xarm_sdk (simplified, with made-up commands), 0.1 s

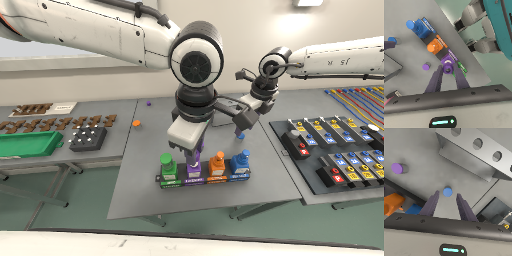R 488 -190 82, 0 0 -100, 56 -83 0, 54. L 324 4 160, 0 0 -100, -92 40 0, 33. Base. Camera 147 3 486, 64 3 -77, 4 -100 0
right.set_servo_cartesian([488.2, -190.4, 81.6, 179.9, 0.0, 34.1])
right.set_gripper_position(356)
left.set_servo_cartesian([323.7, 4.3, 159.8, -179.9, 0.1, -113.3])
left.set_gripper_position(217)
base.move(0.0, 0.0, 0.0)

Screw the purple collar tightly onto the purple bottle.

right.set_servo_cartesian([487.2, -189.4, 67.6, 179.9, 0.1, 34.0])
left.set_servo_cartesian([323.7, 4.3, 153.8, -179.9, 0.2, -113.4])
left.set_gripper_position(117)
base.move(-0.1, 0.0, 0.0)
